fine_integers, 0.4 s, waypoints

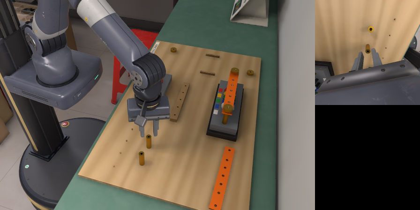R 536 -165 886, 0 0 -100, -87 -50 0, 27. Base. Camera 773 -647 1521, -29 66 -70, 92 40 0
53571,-16534,88625,27206,-15696,-50,2672,0,0,0

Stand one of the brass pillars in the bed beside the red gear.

53521,-16545,85712,27210,-15709,-21,2672,3,-1,-1
